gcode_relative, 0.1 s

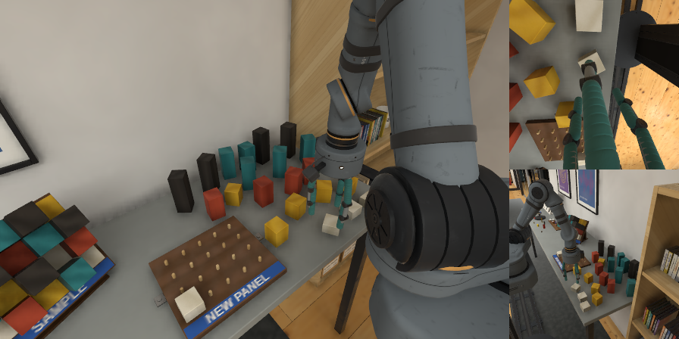R 358 -33 81, 0 1 -100, -75 -66 -1, 72. Base. Camera 89 398 557, 65 -49 -57, -63 -77 -5

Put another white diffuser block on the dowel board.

G91 G1 X-1.5 Y-6.5 Z-3.7 A-0.1 B-0.1 C-0.2 S72.2
